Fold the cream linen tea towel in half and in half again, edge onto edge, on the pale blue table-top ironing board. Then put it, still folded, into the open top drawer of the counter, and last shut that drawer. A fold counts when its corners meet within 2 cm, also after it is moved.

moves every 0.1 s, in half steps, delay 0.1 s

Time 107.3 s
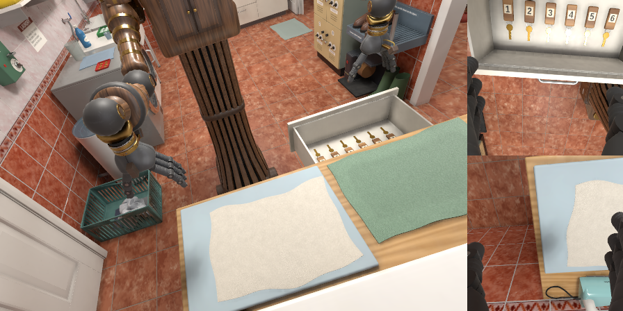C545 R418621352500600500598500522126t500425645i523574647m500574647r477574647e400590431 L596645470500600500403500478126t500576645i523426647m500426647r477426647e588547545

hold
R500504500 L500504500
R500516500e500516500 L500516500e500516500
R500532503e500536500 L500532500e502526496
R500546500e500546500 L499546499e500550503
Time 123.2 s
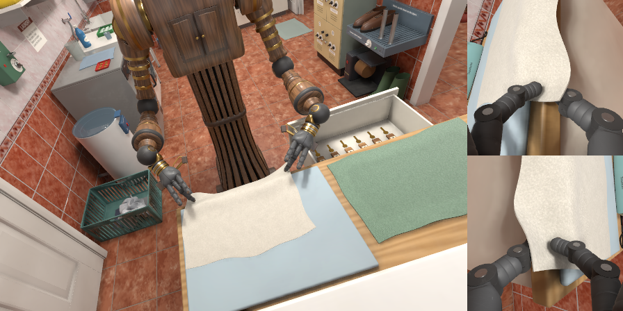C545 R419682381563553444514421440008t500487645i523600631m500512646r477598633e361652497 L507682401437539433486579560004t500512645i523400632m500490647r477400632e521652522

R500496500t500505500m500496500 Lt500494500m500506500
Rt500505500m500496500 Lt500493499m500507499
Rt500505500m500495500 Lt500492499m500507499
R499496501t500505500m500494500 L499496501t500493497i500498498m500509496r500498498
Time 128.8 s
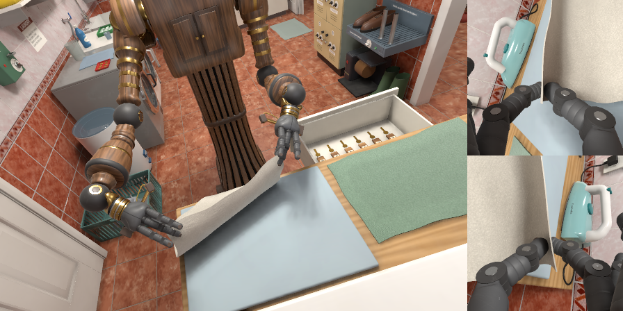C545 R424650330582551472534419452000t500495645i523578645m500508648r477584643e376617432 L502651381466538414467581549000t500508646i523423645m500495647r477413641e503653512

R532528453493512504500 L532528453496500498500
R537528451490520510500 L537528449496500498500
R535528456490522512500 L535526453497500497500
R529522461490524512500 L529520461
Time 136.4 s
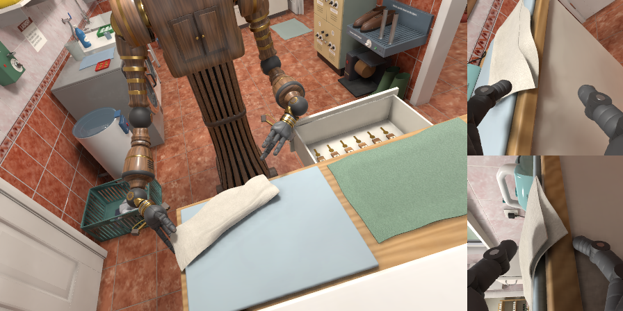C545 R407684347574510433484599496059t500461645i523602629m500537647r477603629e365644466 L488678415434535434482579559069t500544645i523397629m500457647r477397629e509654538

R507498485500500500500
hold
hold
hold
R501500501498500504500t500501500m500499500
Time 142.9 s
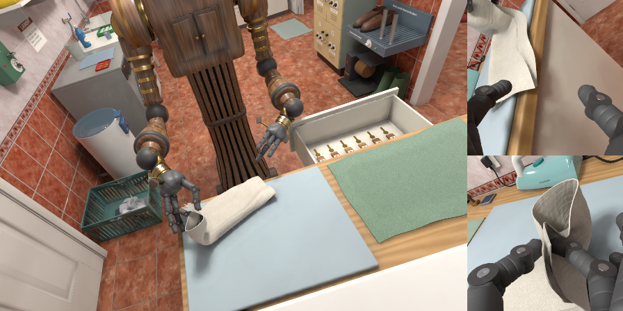C545 R436653352563534431423535447001t500491643i523578646m500509645r477578645e379649473 L483678414433535434483579559069t500544645i523397629m500457647r477397629e504655537

R560490546453478547500t500509496m500484492
R558498547454472541500t500510496m500482491
R560506548455466534500t500511495m500481490
R560512548458462529500
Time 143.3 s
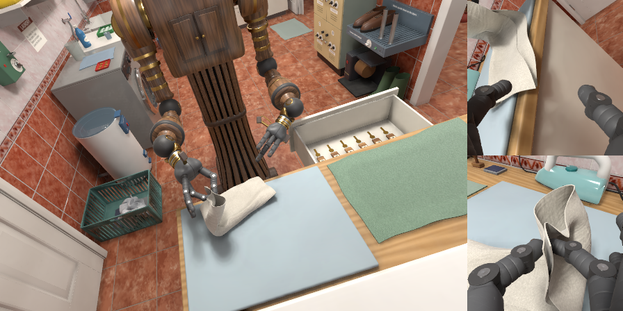C545 R449651362565532431431487429000t500491643i523578646m500509645r477578645e391652482 L484677415433535434483579559069t500544645i523397629m500457647r477397629e504655537

R558518547461460526500
R557524545470460523500
R555528544480458522500
R553534544487458524500
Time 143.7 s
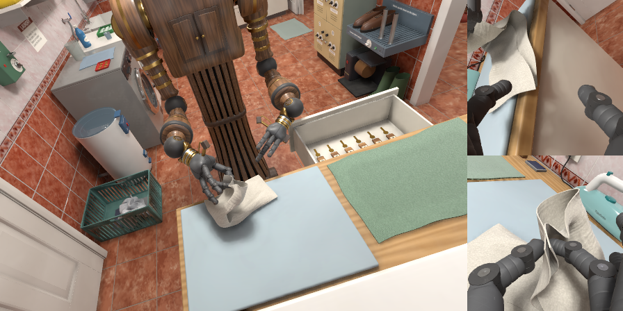C545 R462656372578529445459456420000t500491643i523578646m500509645r477578645e397652487 L483677415433535434483579559069t500544645i523397629m500457647r477397629e504655537

R548538542492462521500
R540538539495470515500t500509496m500484492
R527528529497480511500t500507497m500486494
R512514516498490504500t500503499m500492497r500499501
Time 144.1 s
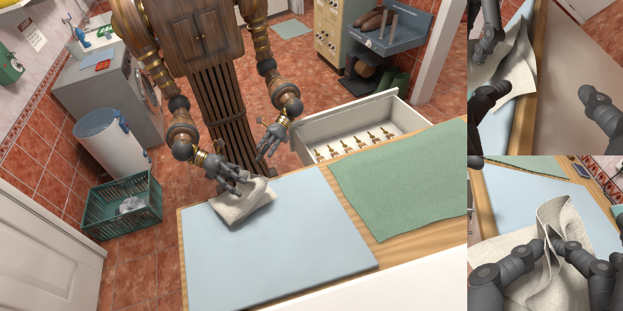C545 R472664382585538464487448416000t500491643i523578646m500509645r477578645e402651486 L483678414433535434483579559069t500544645i523397629m500457647r477397629e504655537

R504502504500496500500
R500500500r500499500
hold
Rt500504499
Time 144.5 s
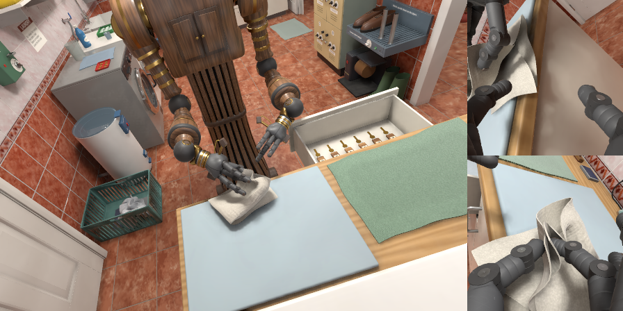C545 R473665383586539466490447416001t500491643i523578646m500509646r477577646e403651485 L483677414433535434483579559069t500544645i523397629m500457647r477397629e504655537

Rr500501500
Rr500501500
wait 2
R501504504501498499500
R504510507502494496500
R508518512500492494500
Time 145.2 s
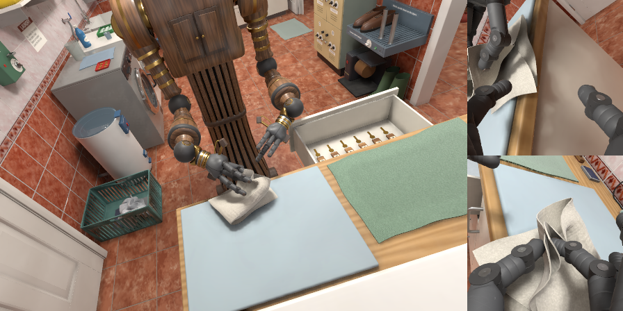C545 R474666383587538467491448415001t500491644i523578646m500509646r477578645e403651485 L483677414433535434483579559069t500544645i523397629m500457647r477397629e504655537

R511522514502490493500
R512524516503488492500
R511524514500486492500
R509524516502488493500
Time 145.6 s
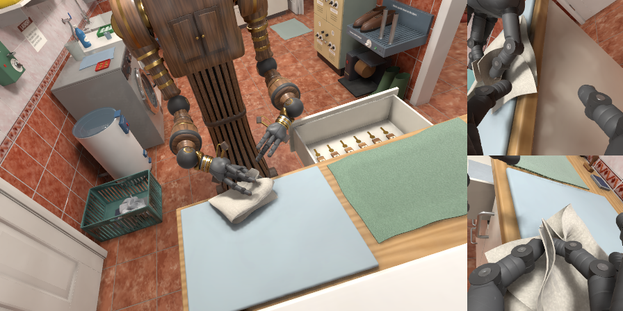C545 R476671386591533475495449414001t500491644i523578646m500509646r477578645e402651484 L483677415433535434483579559069t500544645i523397629m500457647r477397629e504655537

R509522516502488493500
R510518513502490493500
R508514509502494496500
hold
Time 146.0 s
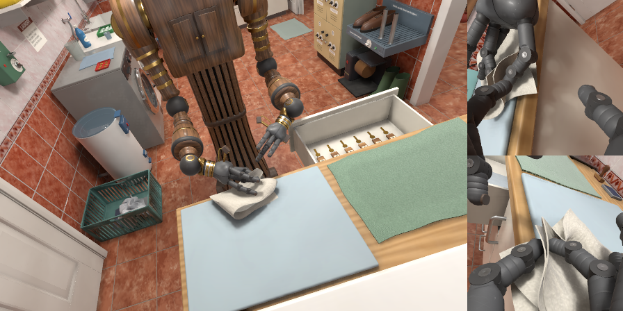C545 R478675389594529483499450413001t500491644i523578646m500509646r477578645e401650482 L483677414433535434483579559069t500544645i523397629m500457647r477397629e504655537

R500502503500498500500
R499500501
hold
hold
hold
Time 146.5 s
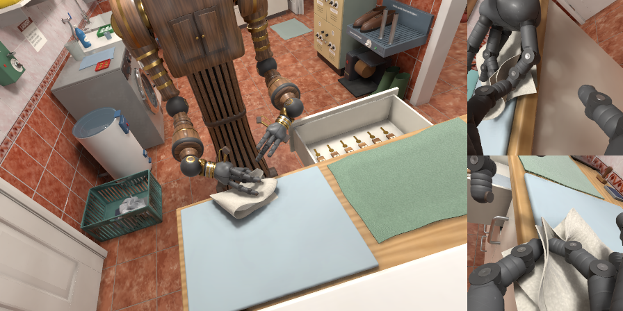C545 R478676390594529484500450413001t500491644i523578646m500509646r477578645e401650481 L483677414433535434483579559069t500544645i523397629m500457647r477397629e504655537

R501496501i500501499r500501499
R501492501t500500499i500510495m500496498r500510495
R500492503501498499500t500491500i500518489m500507500r500514492
R497494506500498497500t500493501m500505501r500519489
R494494508500498497500t500485501i500513491m500514501r500516489
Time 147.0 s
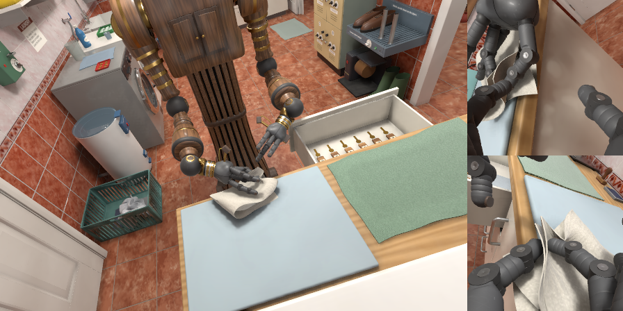C545 R479675390595528485501451413003t500489644i523586642m500510646r477585642e401650482 L483677415433535434483579559069t500544645i523397629m500457647r477397629e504655537

R491494517t500486501i500511492m500513501r500512491
R485492528t500489500
R476494539499502501500t500494500i500505496
R465496547487506501500r500504497
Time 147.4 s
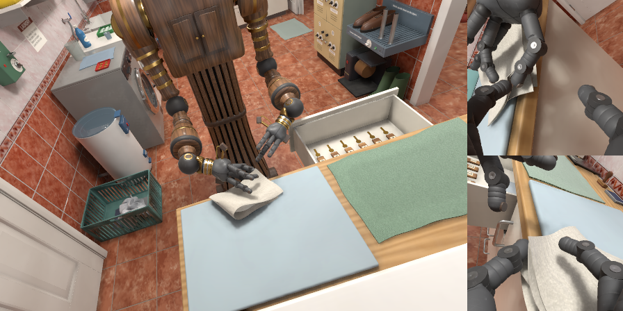C545 R477674394595527485501451413030t500475645i523601631m500523647r477600632e400651485 L483678414433535434483579559069t500544645i523397629m500457647r477397629e504655537

R455496548476508501500
R448496544463510499500r500502498
R442496538453510497500t500496500m500504500
R442496535451508497500t500487500m500512500 L497500497497500500500
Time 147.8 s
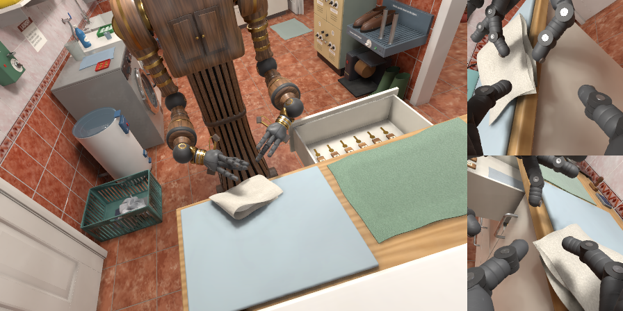C545 R467673403594525475496437423035t500473645i523603629m500525647r477602629e393654501 L483677415433535434483579559069t500544645i523397629m500457647r477397629e504655537

R444496531451504497500t500480500m500520500 L495502491496500498500
R450496520453488497500t500481500m500519500 L489506477489498494500
R457498507459472497500 L485512464479496490500
R460498499462464498500 L481516457476496489500
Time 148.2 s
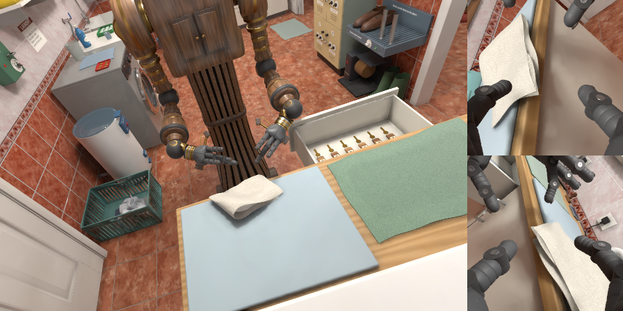C545 R455671410594512468495413451066t500458645i523603629m500542647r477603629e381655511 L482678412434533432484582555069t500544645i523397629m500457647r477397629e502655535

R463498499465464498500 L481514457478496488500
R470496501472472499500 L485510464482498490500
R480496502480480499500 L491508479486498494500
R491496503489488500500 L496502490492498497500
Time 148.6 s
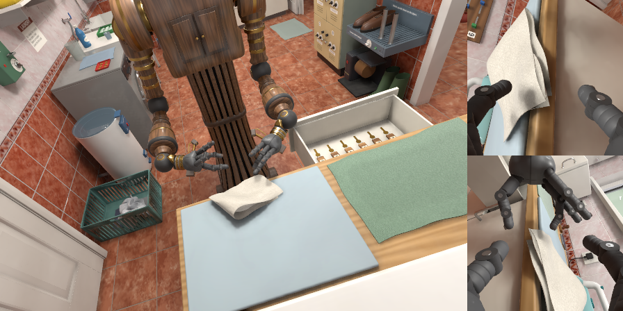C545 R447671410599506490503403475078t500452645i523603629m500547647r477603629e372654499 L478681403438526426490591540069t500544645i523397629m500457647r477397629e496655529

hold
R500500500
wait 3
R501500501
hold
R501500501
hold
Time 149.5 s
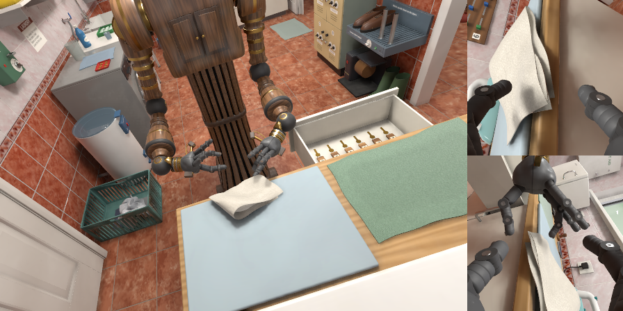C545 R446671411600505495504402480078t500451645i523603629m500548647r477603629e371654497 L478681402439524424491592537069t500544645i523397629m500457647r477397629e495655529

hold
R500500500 L504500496501500499500t500497500m500503500
L510502490504500499500t500496500i500501501m500505500r500501501
L513504490t500497500i500501500m500503500r500500501
L513506490499500499500t500495500m500505500
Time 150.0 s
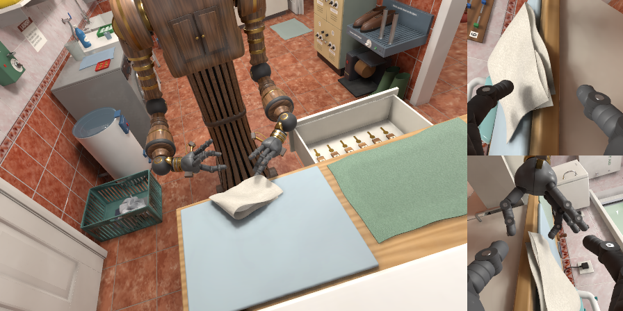C545 R446671411600505495504402480078t500451645i523603629m500548647r477603629e371654497 L479682400439526425491592539064t500542645i523398629m500460647r477398629e496655527

L510504490497500500500t500495500m500505500
L506502492497500500500t500495500i500497498m500505500
L504502493496500498500t500495500m500505500r500499499
L504504493496500498500t500495500m500505500
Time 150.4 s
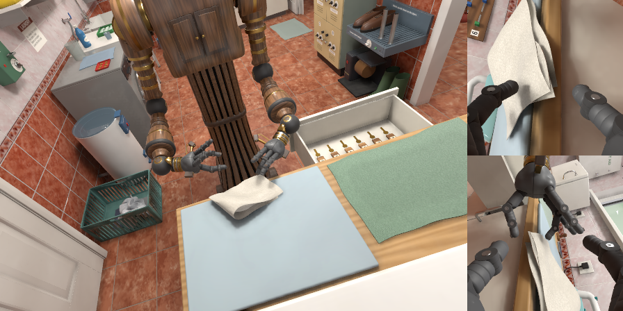C545 R446671411600505495504402480078t500451645i523603629m500548647r477603629e371654497 L481683398439525424492593537055t500538645i523400632m500465647r477399631e498655525

L503502494497500500500t500495500m500505500
L502498496497500500500t500495500m500505500
L500496497t500495500m500506500
L500496497t500495500m500506500
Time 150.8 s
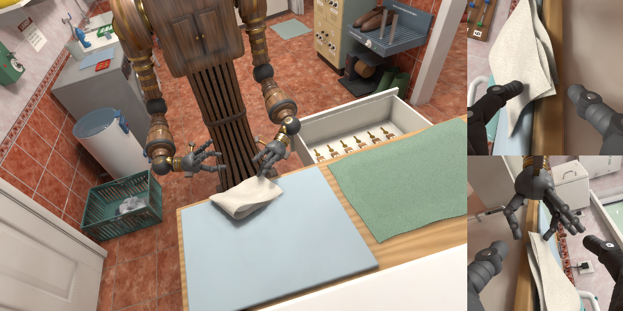C545 R446671411600505495504402480078t500451645i523603629m500548647r477603629e371654497 L482683397440523424492594535045t500533645i523398629m500470647r477399631e499655524

L499496499t500495500m500506500
L500496500t500495500m500506500
L500494500t500495500m500506500
L500494500t500495500m500506500
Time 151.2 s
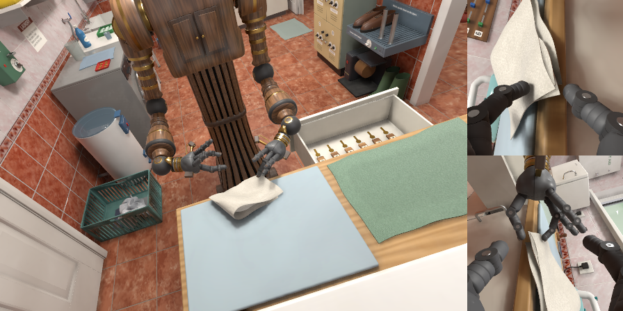C545 R446671411600505495504402480078t500451645i523603629m500548647r477603629e371654497 L482682397440523424492594535033t500528645i523397629m500477647r477399631e498655524

L499494501t500495500m500506500
L497494500t500491500m500506500
L497494500t500495500m500505500
L497494500t500495500m500506500
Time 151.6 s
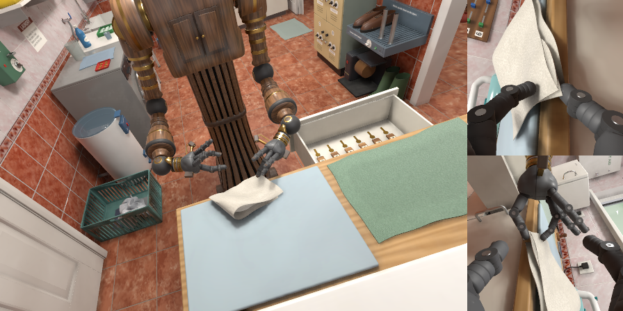C545 R446671411600505495504402480078t500451645i523603629m500548647r477603629e371654497 L482681397440523424492593535019t500521645i523397629m500484647r477399631e498655524

L497494500497500500500t500495500m500506500
L496494498494500500500t500495500m500506500
L497496500496500498500t500495500m500506500
Lt500495500m500506500
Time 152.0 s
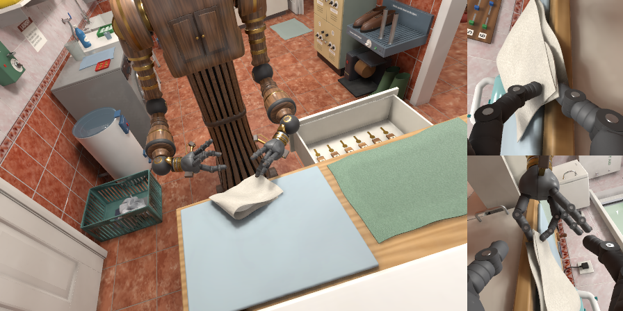C545 R446671411600505495504402480078t500451645i523603629m500548647r477603629e371654497 L481680396440521423492594532008t500516645i523397629m500490647r477399631e498655524

Lt500495500m500506500
Lt500494500m500507499
L497496500t500494499m500508498
L496492498t500493499m500504498
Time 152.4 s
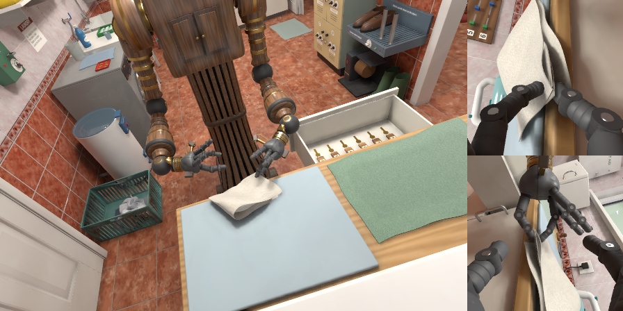C545 R446671411600505495504402480078t500451645i523603629m500548647r477603629e371654497 L481680396440522423493594532003t500513646i523397629m500492649r477399631e497655524

L492492497t500494497i500501501m500511495r500499499
L487494498t500490495i500506505m500517492r500502501
L487498498t500487494m500522489r500505504
L487502498i500506505r500507505
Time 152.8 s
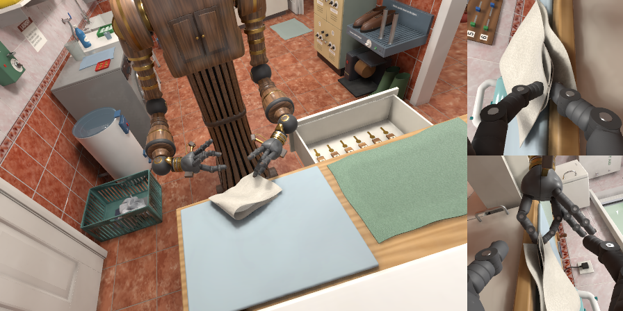C545 R446671411600505495504402480078t500451645i523603629m500548647r477603629e371654497 L479678396440522423493594532001t500512646i523401632m500493648r477403634e495655524

L489502497i500506505r500505504
L490504498i500506505r500503502
Li500507505r500501501
Li500506504r500501501
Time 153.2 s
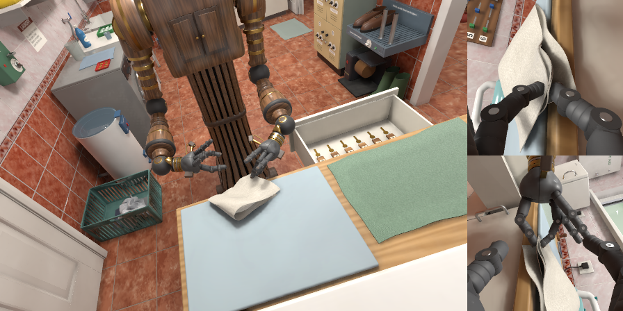C545 R446671411600505495504402480078t500451645i523603629m500548647r477603629e371654497 L477679396440522423493594532001t500512646i523407637m500493648r477410639e494655523

L500500500r500502501
Li500504502r500501501
Li500504502
L497500497i500504502
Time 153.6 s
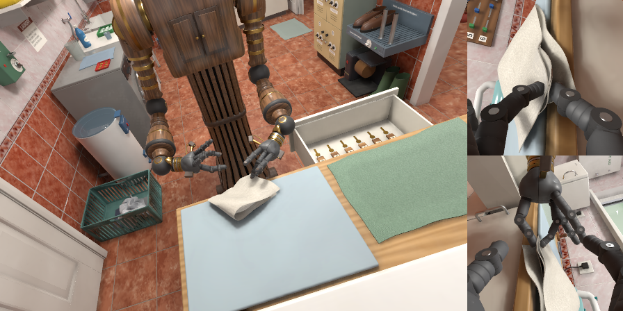C545 R446671411600505495504402480078t500451645i523603629m500548647r477603629e371654497 L477679396440522423493594532001t500512646i523413641m500493648r477414642e494655523

L495500494i500505502
L495500494i500505502
L496500496
Lt500490496i500496498m500515493r500496497
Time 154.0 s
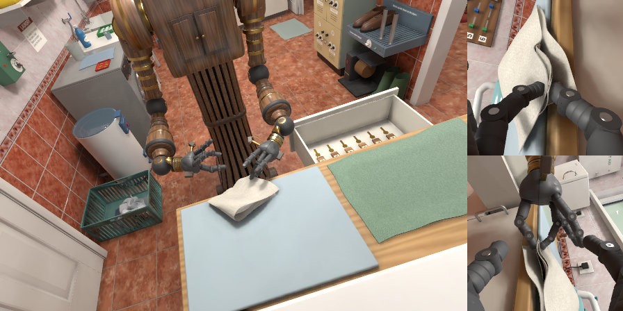C545 R446671411600505495504402480078t500451645i523603629m500548647r477603629e371654497 L476679395440522423493594532001t500512646i523419643m500493648r477412641e493654522

L499498501504502502500t500496498i500485491m500504497r500493495
L500498503513502505500t500502499i500484490m500494499r500487490
L499500501521500505500t500500499i500487491m500496499
L499502501524500505500t500506499i500490492m500491499
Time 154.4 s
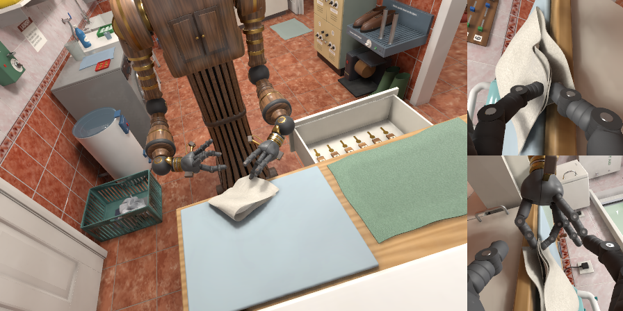C545 R446671411600505495504402480078t500451645i523603629m500548647r477603629e371654497 L476679395439525425491592538004t500513645i523406636m500491647r477406636e493654522

L500500503522500506500t500503500i500493494m500495500r500493494
L500500503518500505500t500508500i500495496m500492500r500496496
L500502503516500502500t500504500m500496500
L498504504513500502500t500508500m500493500
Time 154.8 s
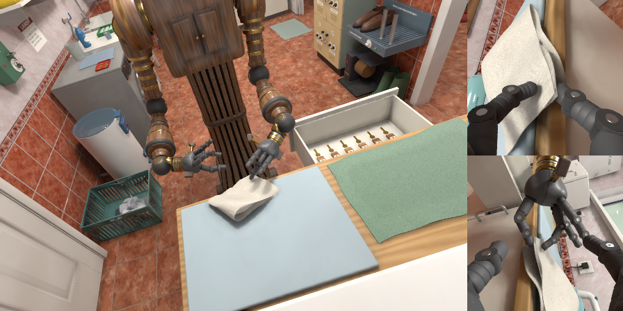C545 R446671411600505495504402480078t500451645i523603629m500548647r477603629e371654497 L475680395438534430488585552016t500517645i523398629m500483647r477399630e493654520

L498506504507500502500t500504500m500497500
L498506504t500507500m500493500
L499508501499502501500t500504500m500497500
L497508500494502500500t500507500m500493500
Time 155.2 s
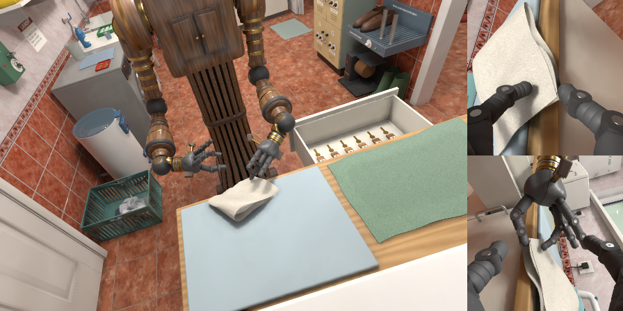C545 R446671411600505495504402480078t500451645i523603629m500548647r477603629e371654497 L475681396437537431487582556028t500523645i523398629m500478647r477398629e493654520

L499508499490502498500t500504500m500497500
L496510498487502498500t500507500m500493500
L496510496484504498500t500504500m500497500
L496508496482504498500t500506500m500494500
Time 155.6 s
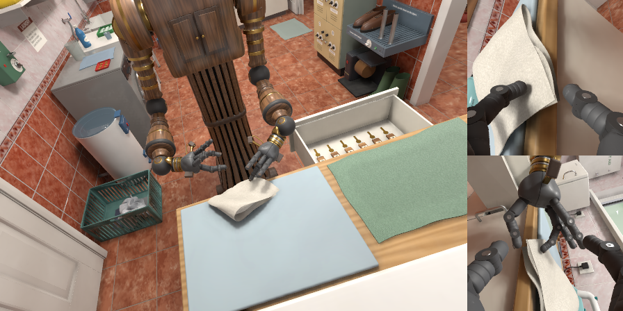C545 R446671411600505495504402480078t500451645i523603629m500548647r477603629e371654497 L474684396436532430489586550039t500529645i523398629m500472647r477398629e494654520

L497508494482502498500
L499506496489502500500
hold
hold
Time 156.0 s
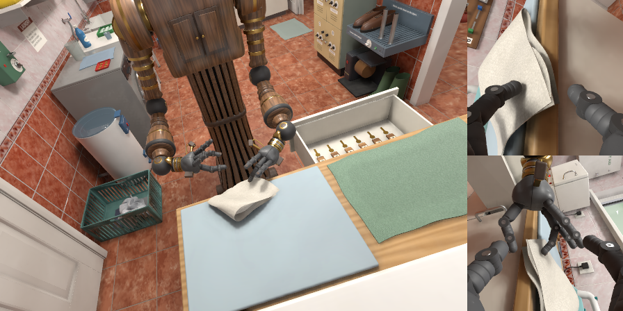C545 R446671411600505495504402480078t500451645i523603629m500548647r477603629e371654497 L474685394435525428491591540048t500534645i523398629m500468647r477398629e494654519

hold
L501500499490498495500t500499500m500501500
L504500496480498494500t500497500m500503500
L504500496480498494500i500501501m500505499r500501501
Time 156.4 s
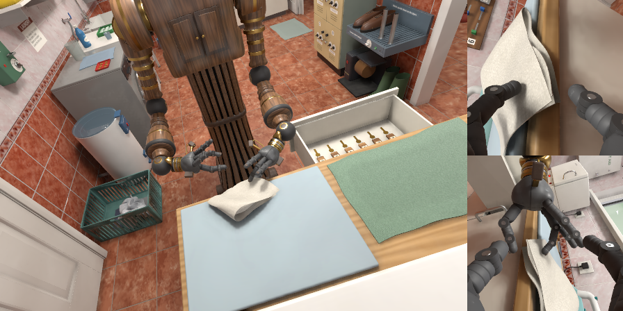C545 R446671411600505495504402480078t500451645i523603629m500548647r477603629e371654497 L474685394436521426493594534047t500533645i523398629m500468647r477398629e494654519

L504498496485498495500t500497500i500499500m500503500r500499500
L503494497496498498500t500497499i500500501m500504499r500500501
L501490499504498502500t500493499i500505504m500509499r500504504
L500490503510500502500t500499500i500501500m500501500r500501500
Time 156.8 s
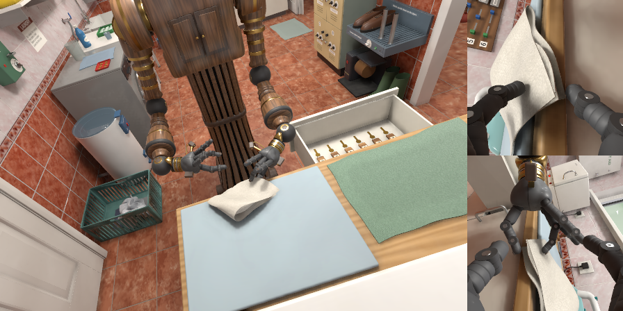C545 R446671411600505495504402480078t500451645i523603629m500548647r477603629e371654497 L475684393437519424494596529040t500531645i523398629m500472646r477397629e495654519

L498490504514500503500t500496499i500501501m500505499r500501501
L498488504515500505500t500498501i500497497m500499501r500497498
L498488504515500505500t500498500i500499499m500504500r500497498
L498486504513500502500i500499499m500500501r500497497
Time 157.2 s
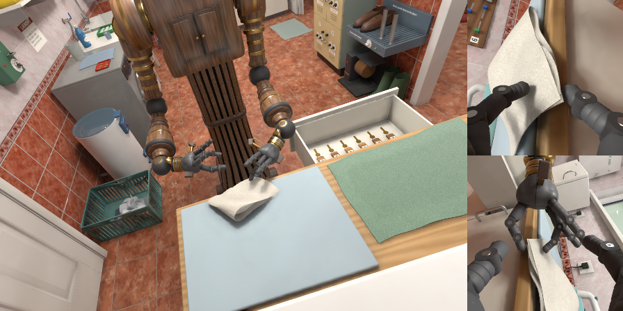C545 R446671411600505495504402480078t500451645i523603629m500548647r477603629e371654497 L475682394437525426491592538033t500527644i523399630m500476646r477400631e494654520

L500486503510500502500t500498500m500503500r500499499
L500486500507500502500t500494499i500502502m500508498r500502502
L500484500506500500500t500499500i500499500m500502500r500499500
L500488500t500495499i500502502m500507498r500502502
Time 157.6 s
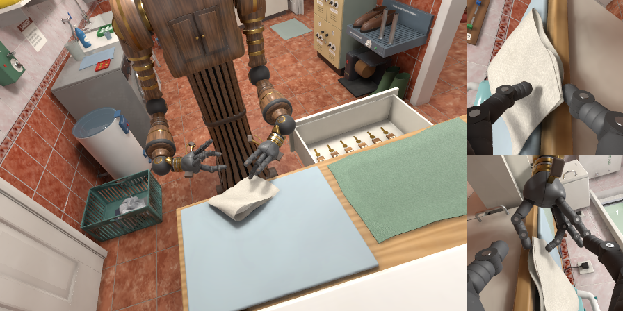C545 R446671411600505495504402480078t500451645i523603629m500548647r477603629e371654497 L475679394437529428490589545025t500524644i523399630m500481645r477399630e494654520

L500494500499500501500t500501500i500499499m500496501r500499499
L500504500496500501500t500501501m500496501
L499514499494502500500t500502501r500498498
L497520497490502498500i500499499m500497501
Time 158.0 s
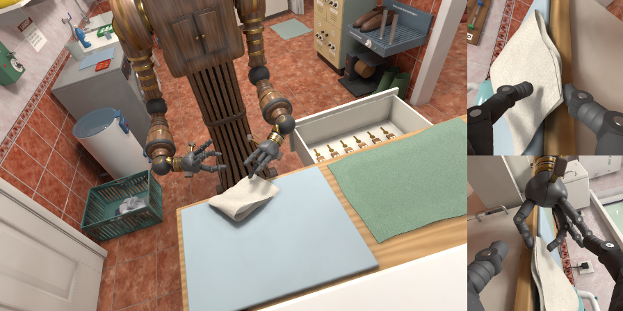C545 R446671411600505495504402480078t500451645i523603629m500548647r477603629e371654497 L475679394437528428490589544027t500524645i523398630m500479646r477399631e493654520

L496522496487502498500
L497514497490502498500r500497497
hold
hold
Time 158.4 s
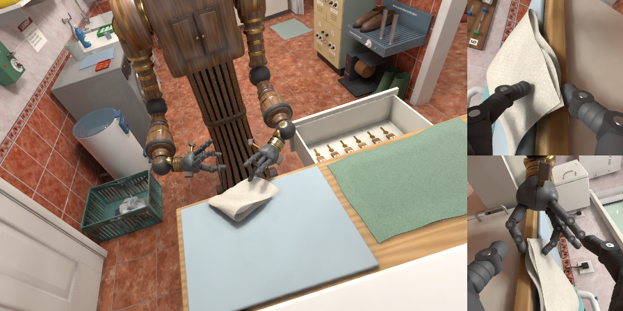C545 R446671411600505495504402480078t500451645i523603629m500548647r477603629e371654497 L474682393436523427492592537029t500525645i523398629m500477647r477399631e494654519

hold
R503514500
R504532499
R507550496
R509564495
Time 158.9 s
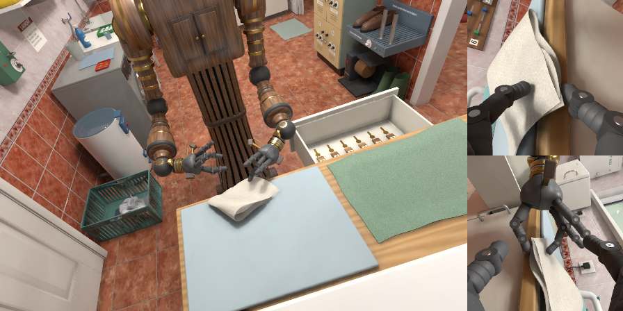C545 R447674411600505495504402480078t500451645i523603629m500548647r477603629e372654496 L474682393436524427492592537029t500525645i523398629m500477647r477399631e494654519

R509572495
R509570495 L500500500
R507556496
R504538496
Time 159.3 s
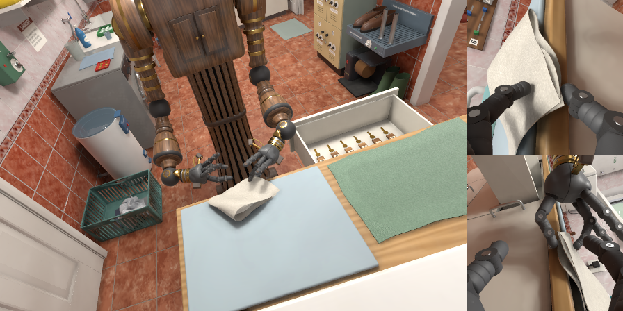C545 R449691409600505495503402480078t500451645i523603629m500548647r477603629e378653489 L474682393436524427492592537029t500525645i523398629m500477647r477399631e494654519

R501520499
hold
hold
hold
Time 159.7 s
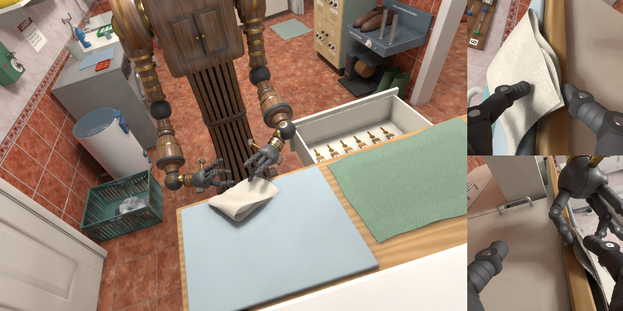C545 R449694409600505495504402480078t500451645i523603629m500548647r477603629e379653487 L474682393436524427492592537029t500525645i523398629m500477647r477399631e494654519

L501500501t500503500m500497500
L501500501499500499500t500504500m500496500
L503502500494498497500t500505500m500495500
L504502499490498498500
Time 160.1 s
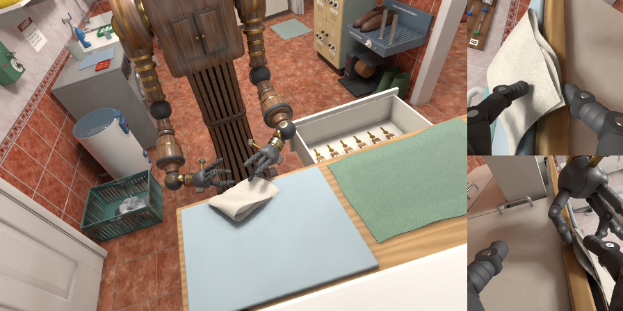C545 R449694409600505495504402480078t500451645i523603629m500548647r477603629e379653488 L474682393436523427492593536034t500527645i523398629m500475647r477399631e494654519

L501502499490498498500
L503500497
L501498499497500500500
hold
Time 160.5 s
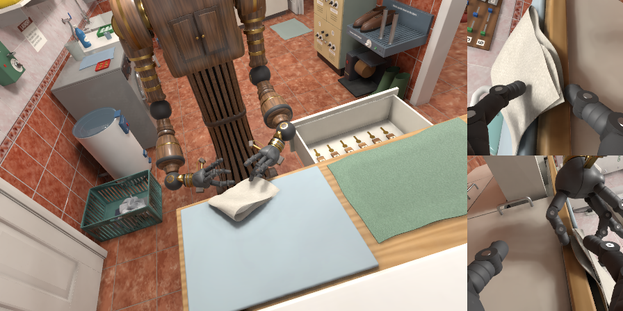C545 R449694409600505495504402480078t500451645i523603629m500548647r477603629e379653488 L475683393437520425493595531039t500530645i523398629m500472647r477399631e494654519

hold
hold
L500504500499500499500
L500510500
L499512501499500499500
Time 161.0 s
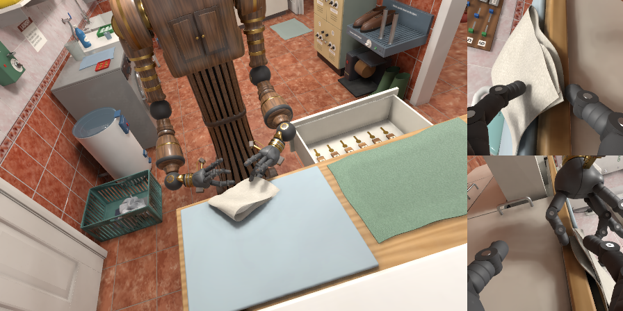C545 R449694409600505495504402480078t500451645i523603629m500548647r477603629e379653488 L475683393437519425493595530040t500530645i523398629m500472647r477399631e495654519

L499512501497500500500
L499510501496500498500
L501508501
hold
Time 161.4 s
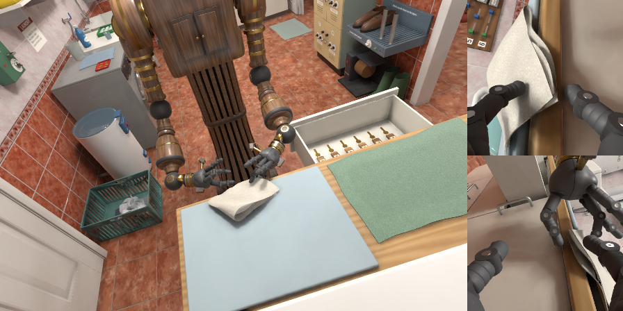C545 R449694409600505495504402480078t500451645i523603629m500548647r477603629e379653488 L475686393437518424494596528040t500530645i523398629m500472647r477399631e495654518

L500502500
Lm500501500
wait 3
Lm500502500
hold
Lt500497500m500504500r500498498
L501496501501500501500t500495499i500501501m500507498r500499499
